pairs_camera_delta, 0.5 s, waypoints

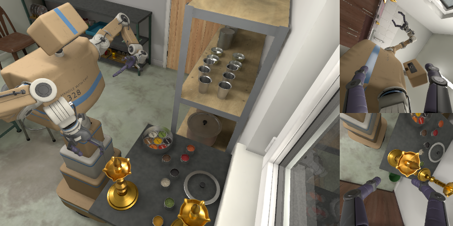R -304 152 838, 15 68 72, 99 -9 -12, 70, tips 0 -44 146, 0 43 146. L -281 -262 1243, -40 45 -80, 59 -53 -60, 126, tips 0 75 146, 0 -74 147. Base. Camera 1119, 7 -71 -70

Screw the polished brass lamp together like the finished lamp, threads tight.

R: position x=-18 y=-1 z=-5 rotation rx=+0.7 ry=+1.2 rz=-1.0 grip=+1 thumb thumb_x=+0 thumb_y=-1 thumb_z=+0 index index_x=+0 index_y=+1 index_z=+0 | L: position x=+0 y=+0 z=+0 rotation rx=+0.0 ry=-0.1 rz=+0.0 | base forward=+0 left=+0 turn_left=+0.0
